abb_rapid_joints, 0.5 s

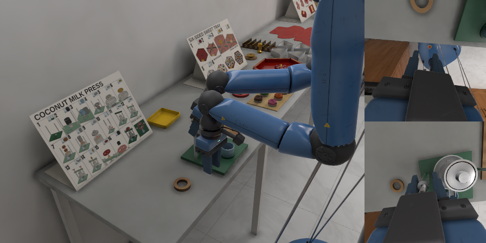R joints -49 24 68 -14 -73 37, 494 180 146, 39 9 -92, 24 -97 1, 33. L joints 12 -16 115 0 -99 -6, 330 270 126, 0 0 -100, 10 -99 0, 31. Torso joints 831. Base. Camera -210 829 788, 65 -54 -54, -67 -74 -6
T_ROB_R: MoveAbsJ [-49.0,23.6,68.3,-14.4,-72.8,37.3], vmax, fine, tool0;
T_ROB_R: g_MoveTo 32.5;
T_ROB_L: MoveAbsJ [12.2,-15.9,115.0,0.1,-99.1,-6.3], vmax, fine, tool0;
T_ROB_L: g_MoveTo 30.9;
Set_torso [831.3];
Set_base [0.0,0.0,0.0];

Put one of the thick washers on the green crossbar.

T_ROB_R: MoveAbsJ [-49.0,23.5,70.2,-14.2,-74.5,36.8], vmax, fine, tool0;
T_ROB_R: g_MoveTo 33.1;
T_ROB_L: MoveAbsJ [11.2,-17.1,116.1,0.1,-99.0,-9.7], vmax, fine, tool0;
T_ROB_L: g_MoveTo 35.9;
